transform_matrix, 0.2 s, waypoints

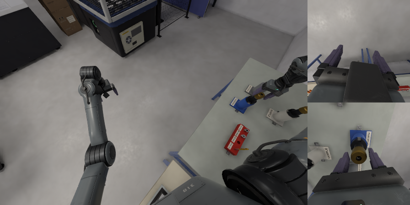R 195 -838 188, 0 0 -100, 84 54 0, 58. L 635 86 221, 0 0 -100, 0 -100 0, 94. Camera 215 -28 801, 38 -19 -90, -45 -89 0
right matrix: -0.537 0.844 -0.001 0.195 0.844 0.537 0.001 -0.838 0.001 -0.001 -1.000 0.188; gripper: 0.058
left matrix: 1.000 0.000 0.000 0.635 0.000 -1.000 0.000 0.086 0.000 0.000 -1.000 0.221; gripper: 0.094

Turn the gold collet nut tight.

right matrix: -0.859 0.513 0.000 0.195 0.513 0.859 0.001 -0.838 0.001 0.000 -1.000 0.188
left matrix: 1.000 0.000 0.000 0.636 0.000 -1.000 0.000 0.086 0.000 0.000 -1.000 0.221
